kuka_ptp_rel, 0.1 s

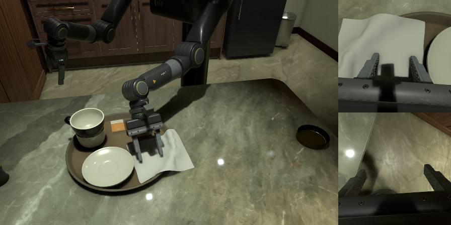R joints 50 5 68 -10 -112 20, 661 -239 82, 10 -29 -95, -29 -92 25, 110. L joints 54 10 40 -20 -76 64, 748 338 20, 31 48 -82, 84 -55 0, 58. Torso joints 633. Camera 1188 720 648, -64 -45 -62, -58 82 0

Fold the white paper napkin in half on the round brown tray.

L: PTP_REL {A1 -0.73, A2 -0.27, A3 1.54, A4 -0.17, A5 -0.42, A6 -0.54}
